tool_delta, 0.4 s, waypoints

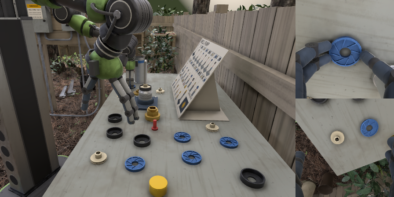R -100 220 468, 0 100 0, 91 0 -42, 126, tips 0 -75 146, 12 74 147, -12 74 147. L -92 348 1082, 0 100 -1, -2 1 100, 45, tips 0 33 145, 12 -29 146, -12 -29 147. Base. Camera 365, 0 37 93, 100 -1 0

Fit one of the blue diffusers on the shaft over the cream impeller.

R500500500500500500500 L501499489499500501485t500494499i500504499m500505499
